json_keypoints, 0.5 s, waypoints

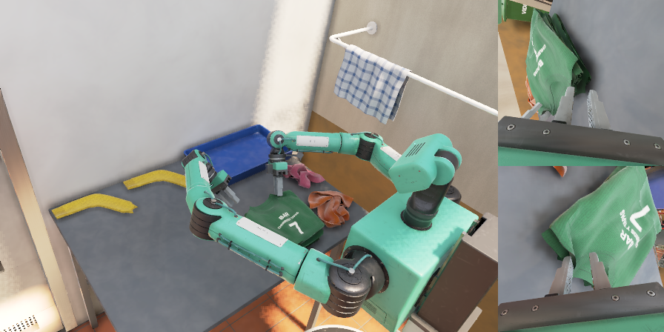R 577 -68 79, -48 29 -83, -72 41 56, 25. L 636 115 88, -66 -38 -65, 56 33 -76, 20. Base. Camera -153 866 1100, 55 -57 -61, -67 -74 9
{"right": {"points": [634.5, -102.6, 178.7, 593.0, -77.8, 66.6, 560.3, -58.9, 92.1]}, "left": {"points": [714.9, 161.4, 165.7, 646.9, 122.1, 72.7, 624.3, 108.9, 103.7]}, "base": [0.0, 0.0, 0.000]}

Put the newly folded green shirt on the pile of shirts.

{"right": {"points": [592.5, -77.3, 191.3, 590.8, -76.5, 69.1, 552.3, -54.0, 78.3]}, "left": {"points": [714.9, 161.4, 165.7, 646.9, 122.1, 72.7, 624.3, 109.0, 103.6]}, "base": [-0.1, 0.0, 0.000]}
